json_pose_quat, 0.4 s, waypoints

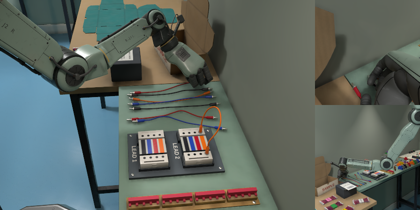R 651 346 20, 35 22 -91, 54 -84 0, 11, tips 22 35 129, 23 78 131, 8 52 89, -14 48 79. Base. Camera 416 -525 633, 8 77 -64, 100 -9 1
{"arm": {"position": [0.651, 0.346, 0.020], "rotation": [0.059, -0.937, -0.277, -0.203], "gripper": 0.011, "thumb": [0.022, 0.035, 0.129], "index": [0.023, 0.078, 0.131], "middle": [0.008, 0.052, 0.089], "ring": [-0.014, 0.048, 0.079]}, "base": [0.000, 0.000, 0.000]}

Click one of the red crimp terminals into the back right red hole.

{"arm": {"position": [0.656, 0.349, 0.017], "rotation": [0.059, -0.937, -0.278, -0.202]}}
